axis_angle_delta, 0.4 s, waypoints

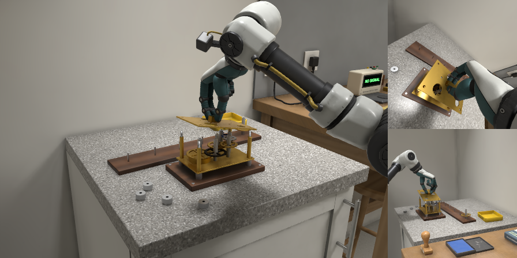R 507 -363 1007, 0 0 -100, 86 -51 0, 9, tips 15 38 123, 23 61 125, 6 61 125, -10 43 55, -22 42 51. Base. Camera 198 306 1227, 45 -83 -32, -88 -48 0

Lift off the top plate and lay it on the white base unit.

position: -3.3 -4.2 0.1; rotation: 0.00 0.01 1.00 25.6; gripper: 0.0; thumb: 0.3 1.9 -0.8; index: -0.1 -1.1 -0.4; middle: 0.0 -1.0 -0.5; ring: 0.0 0.0 0.0; little: 0.0 0.0 0.0
base: 0.0 0.0 0.0
